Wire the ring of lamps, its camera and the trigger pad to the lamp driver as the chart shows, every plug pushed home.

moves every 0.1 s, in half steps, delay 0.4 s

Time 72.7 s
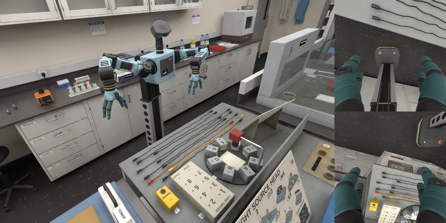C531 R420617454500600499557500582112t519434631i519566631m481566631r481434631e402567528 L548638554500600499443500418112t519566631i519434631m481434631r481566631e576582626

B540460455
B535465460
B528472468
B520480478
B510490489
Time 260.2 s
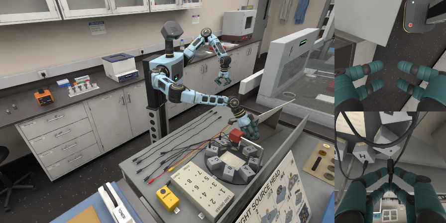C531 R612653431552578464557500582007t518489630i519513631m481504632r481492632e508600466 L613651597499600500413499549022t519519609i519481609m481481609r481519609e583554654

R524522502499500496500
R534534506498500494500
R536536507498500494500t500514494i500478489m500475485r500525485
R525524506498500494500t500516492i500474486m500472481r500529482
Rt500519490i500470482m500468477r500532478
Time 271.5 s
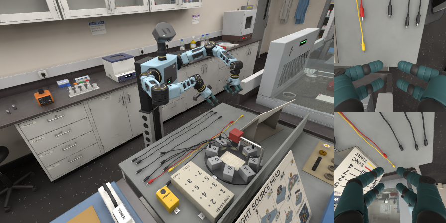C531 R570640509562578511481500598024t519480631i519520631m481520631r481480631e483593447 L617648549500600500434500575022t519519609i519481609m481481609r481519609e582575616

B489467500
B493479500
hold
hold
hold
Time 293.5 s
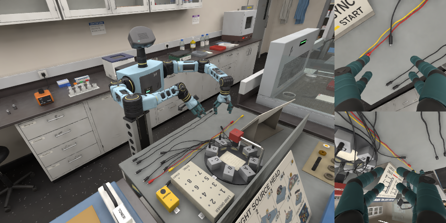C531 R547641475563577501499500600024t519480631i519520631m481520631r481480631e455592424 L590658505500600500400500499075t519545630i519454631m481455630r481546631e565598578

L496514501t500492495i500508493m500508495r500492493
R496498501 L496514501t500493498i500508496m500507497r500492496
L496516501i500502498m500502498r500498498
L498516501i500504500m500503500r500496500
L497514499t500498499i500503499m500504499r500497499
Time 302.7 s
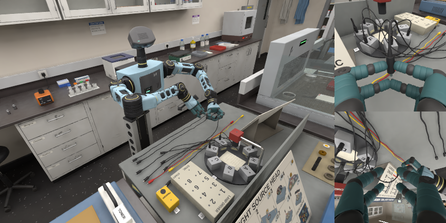C531 R546641476563577501499500600024t519480631i519520631m481520631r481480631e455592424 L573664483500544410400500500007t519512608i519489607m481495607r481505607e556614603

L460494469460496501500
L461496471466496501500
L470496479477498501500
hold
hold
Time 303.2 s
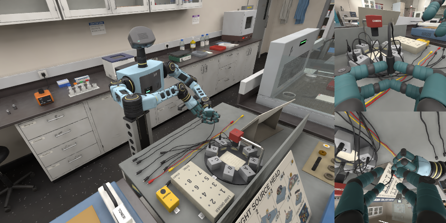C531 R546641476563577501499500600024t519480631i519520631m481520631r481480631e455592424 L564661475500513401400500500007t519512608i519489607m481495607r481505607e543639602

hold
hold
hold
hold
hold
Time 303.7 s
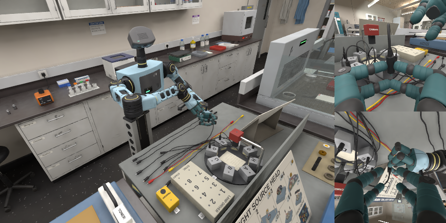C531 R546641475563577501499500600024t519480631i519520631m481520631r481480631e455592424 L560660471501500400400499499007t519512608i519489607m481495607r481505607e530652597

hold
hold
hold
R515508499501502504500
R533518497504502505500
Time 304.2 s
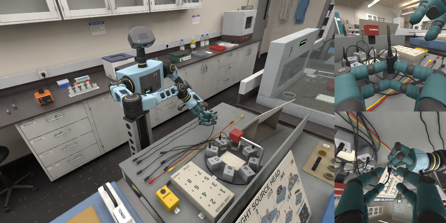C531 R546641476563577501499500600024t519480631i519520631m481520631r481480631e455592424 L560660471501500400400499499007t519512608i519489607m481495607r481505607e530652597

R546524497506500506500
R547526497506500506500
R541522497506500504500
R535518497503500503500
R529516499503500501500
R525512500
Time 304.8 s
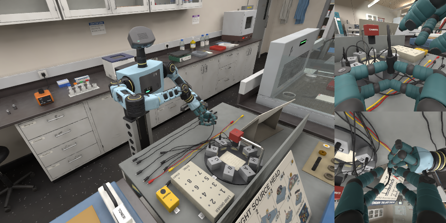C531 R551643475561579502499498600024t519480631i519520631m481520631r481480631e458594426 L560660471501500400400499499007t519512608i519489607m481495607r481505607e530652597

R522510501
R520510502
hold
hold
R498500501
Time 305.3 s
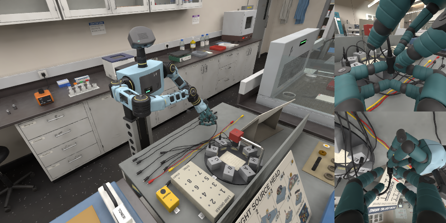C531 R560648475558581505499495600024t519480631i519520631m481520631r481480631e464597430 L560660471501500400400499499007t519512608i519489607m481495607r481505607e530652597

hold
hold
hold
hold
hold
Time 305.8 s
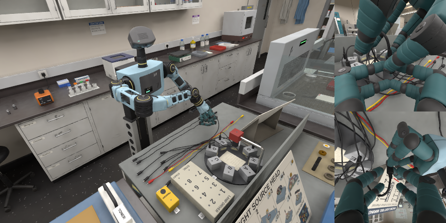C531 R563649475559581505500495600024t519480631i519520631m481520631r481480631e466598431 L560660471501500400400499499007t519512608i519489607m481495607r481505607e530652597

Rt500506500i500495500m500496500r500505500
hold
Rt500506500i500495500m500496500r500505500
Rt500506500i500495500m500496500r500505500
Rt500506500i500495500m500496500r500505500
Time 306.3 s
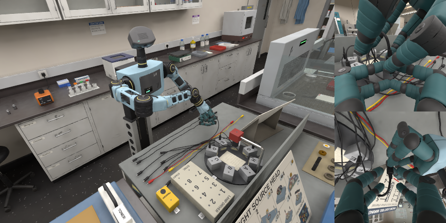C531 R563650475559581505500495600023t519480631i519520631m481520631r481480631e466598431 L560660471501500400400499499007t519512608i519489607m481495607r481505607e530652597

Rt500501499i500499500m500496500r500505500
Ri500500499m500496500r500505500
Ri500500499m500496500r500505500
Rm500496501r500505500
Rm500496500r500505500
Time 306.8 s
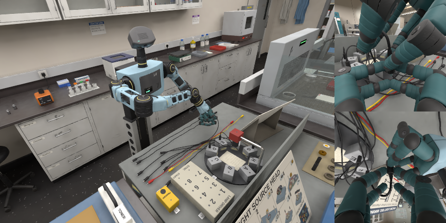C531 R563650475559581505500495600010t519488632i519514631m481515631r481487631e466598431 L560660471501500400400499499007t519512608i519489607m481495607r481505607e530652597

Rt500500501m500495500r500505500
Rm500495500r500505500
Rm500494500r500506500 Lt500493495i500510494
Rt500500499m500493499
Rt500505498i500497499m500493497r500507497
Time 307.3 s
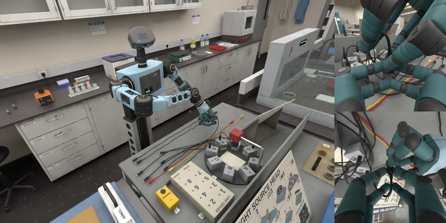C531 R563650475559581505500495600012t519487631i519515631m481509631r481494631e466598431 L560660471501500400400499499007t519512608i519489607m481495607r481505607e530652597

Rt500516493i500480491m500478487r500522486
Rt500524488i500467481m500465475r500535474
Rt500527484i500462474m500460468r500540466
Rm500461468
hold
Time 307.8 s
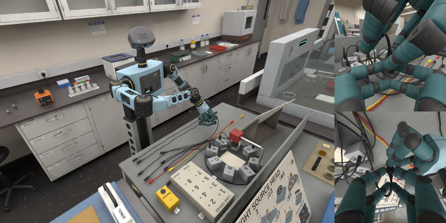C531 R563650475559581505500495600010t519488631i519514631m481507633r481495633e466598431 L560660471501500400400499499007t519512607i519489608m481495607r481505607e530652597

hold
Lt500496497i500506496m500506496r500494496
Lt500499499i500501499m500501499r500499499
Lt500502500i500498500m500498500r500502500
Lt500504500i500496500m500496500r500504500
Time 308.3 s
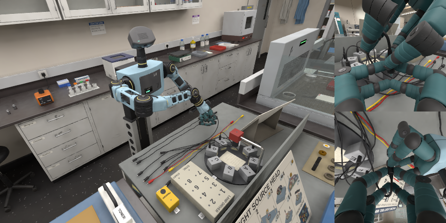C531 R563650475559581505499495600006t519490630i519513630m481506632r481496632e466598431 L560660471501500400400499499007t519512607i519489608m481495607r481505607e530652597

Lt500507500i500493500m500490500r500510500
Lt500507501i500493501m500490501r500510501
Lt500504501i500496501m500492501r500509501
Lt500500501i500499501m500495501r500505501
hold
Lr500501501
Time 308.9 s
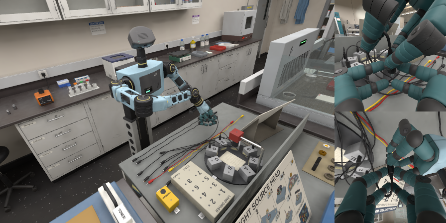C531 R563650475559581505499495600006t519490630i519513630m481506632r481496632e466598431 L560660471501500400400499499019t519518608i519483608m481488607r481512607e530652597

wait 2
R498496501 L496500501
R498494501 L497506503
R496488501 L497510505
R496486499 L498514507
R496482499 L497514516
R497482499 L497512528
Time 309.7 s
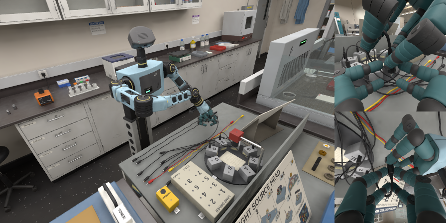C531 R563649475559581505500495600006t519490630i519513630m481506632r481496632e466598431 L560661471501500400400499499022t519519609i519481609m481481608r481519609e530652597

R498480501 L496506546
R498480501 L499500566
R504482492500504500500 L500494574505502496500e495470561
R523488469497512499500 L500492563516508492500e534442562
R541494446494522496500 L503490547530512488500
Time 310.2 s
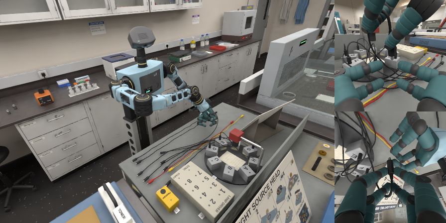C531 R563646475559581505499495600006t519490630i519513630m481506632r481496632e466596431 L559664476501500400400499499022t519519609i519481609m481481608r481519609e526653600

R553498433492526496500 L505490539535514486500
R556500428492528494500e528496526 L507488538539516485500e555428524
R554498429492528494500e529496530 L505488540539516485500e572382524
R543496439494524494500 L505488540540514487500
R525496462496516495500 L511488545540512487500
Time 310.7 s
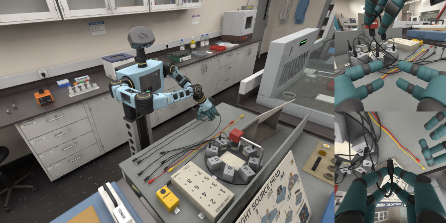C531 R568643469560580498508496600006t519490630i519513630m481506632r481496632e467595433 L560663489497513401400504504022t519519609i519481609m481481608r481519609e530644612

L510488543540514487500
L508486542541516484500
L507486540541516484500
L507486538541516484500
L507486538539514485500
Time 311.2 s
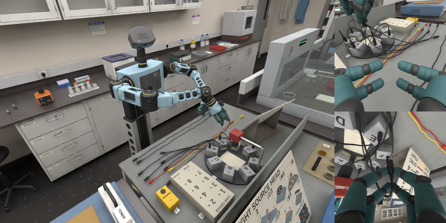C531 R579643456560578485525500597006t519490630i519513630m481506632r481496632e473595438 L561661498489542410402511517022t519519609i519481609m481481608r481519609e545619618

L507484538539514485500
L507484538540514487500
L506484536542516486500
L506484536542516486500
L505484534540516487500
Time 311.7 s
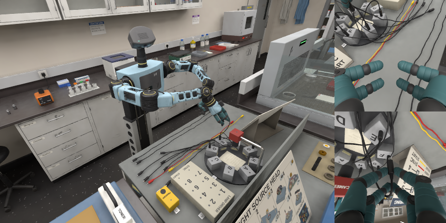C531 R579643456561578484525500597006t519490630i519513630m481506632r481496632e473595438 L563659508486569429407515533022t519519609i519481609m481481608r481519609e548609619

L505482534540516487500
L503482535540516487500
L503482535541516484500
L503482533541516484500
L505482532542516486500
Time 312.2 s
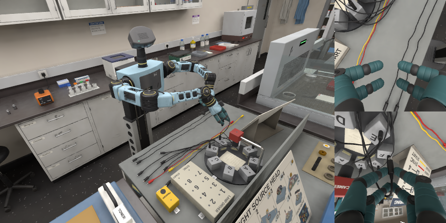C531 R579643456561578484525500597006t519490630i519513630m481506632r481496632e473595438 L566656517488589456413512547022t519519609i519481609m481481608r481519609e550609615

L505482532540516487500
L503484527534514488500
L497490516523510492500
L496494506
hold
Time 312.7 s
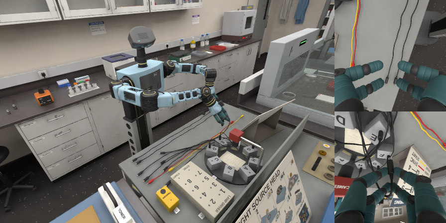C531 R579643456561578484525500597006t519490630i519513630m481506632r481496632e473595438 L568653526496599487420505559022t519519609i519481609m481481608r481519609e554611608

hold
hold
hold
L496500499
L494500500
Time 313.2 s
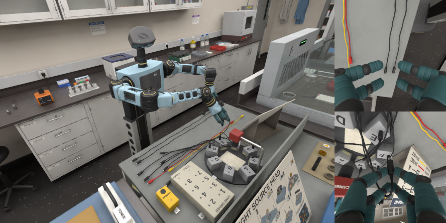C531 R579643456561578484525500597006t519490630i519513630m481506632r481496632e473595438 L569651529500600500423500564022t519519609i519481609m481481608r481519609e557612603

hold
L496500499
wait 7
R494498496 B500500501
R493498492 B500501503
R490498491500502500500 B500501504
R488498489 B500501505
R485498486500504500500 B500501506
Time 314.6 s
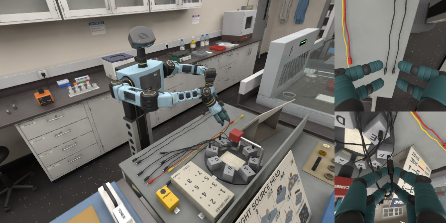C531 R579643456561578484525500597006t519490630i519513630m481506632r481496632e473595438 L568651529500600500423500564022t519519609i519481609m481481608r481519609e557613603

R483498480 B500502508
R482498477500504500500 B500502509
R479500475500504500500 B500502510
R476500472500506500500 B500502511
R474500467500506500500 B501503513
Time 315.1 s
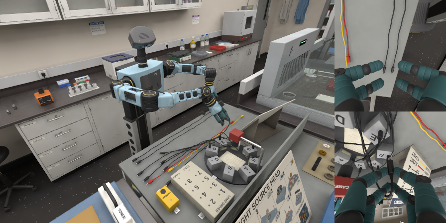C531 R579643456561578484525500597006t519490630i519513630m481506632r481496632e474595438 L569651531500600500422500563022t519519609i519481609m481481608r481519609e556613605

R471498465500506500500 B501503514
R471498463501508502500 B500503514
R468498460500508500500 B500503515
R465498459500508500500e473490477 B500504517
R464498455500508500500e471492476 Le501500497 B500504518
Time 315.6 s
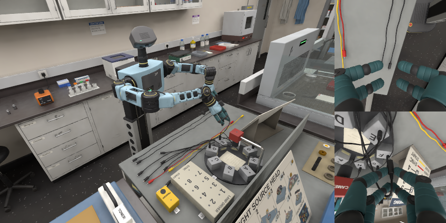C531 R579643456561578484525500597006t519490630i519513630m481506632r481496632e475595435 L570651537500600500420500559022t519519609i519481609m481481608r481519609e554613611

R465498453500510500500 B500504518
R462498451500510500500 B500504519
R459500448500510500500 B500504520
R459500446501510502500 B501505521
R458500445501510502500 B501505522
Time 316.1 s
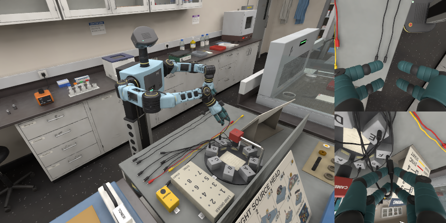C531 R579643456561578484525500597006t519490630i519513630m481506632r481496632e476594433 L571651546500600500416500554022t519519609i519481609m481481608r481519609e551613619

R458500445498510501500 B500505522
R456498445498510501500 B500505522
R453498442500512500500e457494472 B500505523
R455498441500512500500 B500505524
R454500439500512500500 B500505524
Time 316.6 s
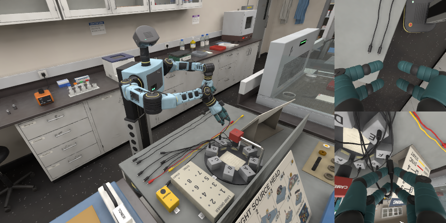C531 R579643456561578485525500597006t519490630i519513630m481506632r481496632e478594430 L572651558500600500412500548022t519519609i519481609m481481608r481519609e546612629

R454500438501512502500 B501505524
R454500438501512502500 B501505524
R454500438500512500500 B500505524
R452500438500512500500 B500505525
R450498439500512500500 B500505525
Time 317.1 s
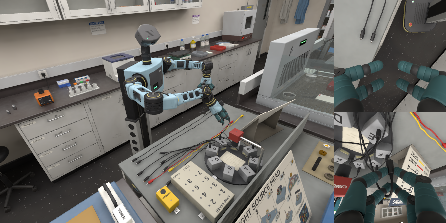C531 R579643457561578484524500597006t519490630i519513630m481506632r481496632e479593428 L571651572500600500408500540022t519519609i519481609m481481608r481519609e539611639

R452498438500512500500 B500506524
R454498438498512501500 B500506524
R454498439498512501500 B501505524
R455498441501512502500 B501505524
R455500441501512502500 B500505523
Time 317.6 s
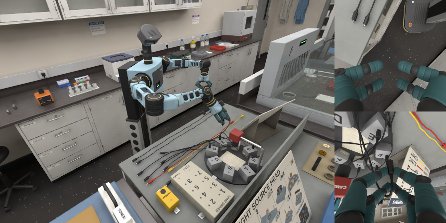C531 R580643457561578485524500597006t519490630i519513630m481506632r481496632e480594426 L570651585500600500405500531022t519519609i519481609m481481608r481519609e531611650

R455500441500512500500 B500505523
R455498443500512500500 B500505523
R458498445500510500500 B500505522
R459500446500510500500 B500504521
R459500448500510500500 B501504520
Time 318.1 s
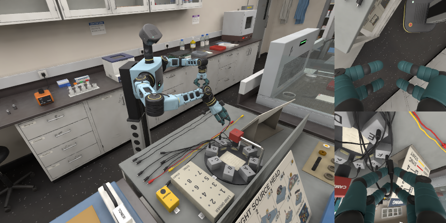C531 R580643457560578485524500597006t519490630i519513630m481506632r481496632e480595427 L567651600500600500402500521022t519519609i519481609m481481608r481519609e521611662

R461500448500510500500 B501504520
R464500451499510503500 B500504519
R465500453498510501500 B500504518
R464498457500508500500 B500504517
R467498458500508500500 B500504516
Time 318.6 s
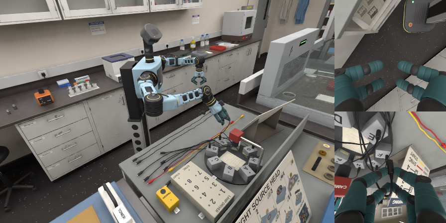C531 R579643457561578485524500597006t519490630i519513630m481506632r481496632e479596428 L563651612500600500401500513022t519519609i519481609m481481608r481519609e513612669

R469498460500508500500 B500503516
R473498463500508500500 B500503515
R474498467500506500500 B500503513
R475498470500506500500e474508498 B500503512
R478500474500506500500e476510498 B500502511
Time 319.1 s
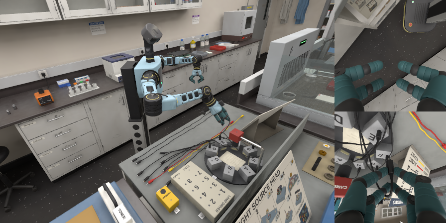C531 R579643457561578485524500597006t519490630i519513630m481506632r481496632e478596430 L559651621500600500400500506022t519519609i519481609m481481608r481519609e505612675

R479500475500506500500 B501502510
R482498479 B501502508
R485498480498504501500 B500502507
R487498486 B500501506
R487498487 B500501505
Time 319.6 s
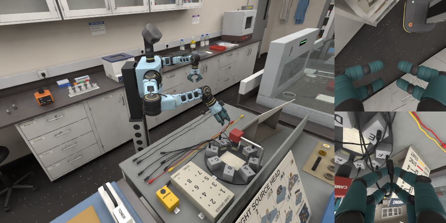C531 R579643457561578485525500597006t519490630i519513630m481506632r481496632e477597432 L556651628500600500400500501022t519519609i519481609m481481608r481519609e501613678

R490500491500502500500 B500501503
B500500502
R497498497
hold
R497498499
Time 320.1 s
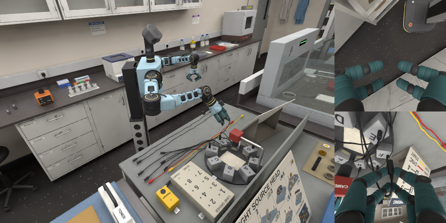C531 R579643456561578484524501597006t519490630i519513630m481506632r481496632e476597433 L555651631500600500400500499022t519519609i519481609m481481608r481519609e498613680

hold
hold
hold
hold
hold
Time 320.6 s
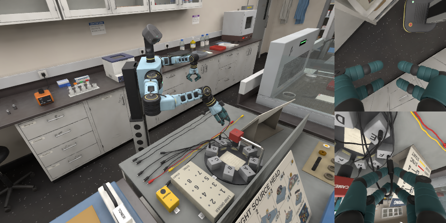C531 R579643456561578484525501597006t519490630i519513630m481506632r481496632e476597433 L555651631500600500400500499022t519519609i519481609m481481608r481519609e498613680

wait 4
R502464476500502500500
R507430451500506500500
R510406435500508500500
R510404431500508500500
R511410427500508500500
R514422422499508498500
R515438413499510498500
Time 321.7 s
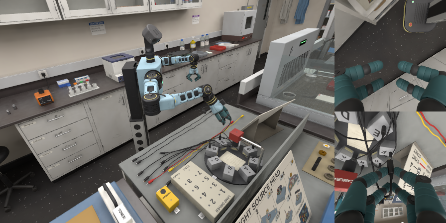C531 R580638452560578483526501597006t519490630i519513630m481506632r481496632e476597433 L555651631500600500400500499022t519519609i519481609m481481608r481519609e498613680

R516456404499512498500
R517474395499514498500
R518488391497514499500
R517500389497514499500
R518510392497512499500
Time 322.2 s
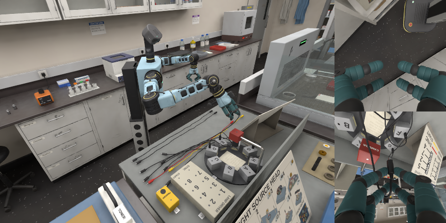C531 R583619434559578480532500595006t519490630i519513630m481506632r481496632e478595433 L555651631500600500400500499022t519519609i519481609m481481608r481519609e498613680

R514528404497512499500
R513546420497510499500
R509570438497508499500
R505590452497506499500
R504606463497506499500
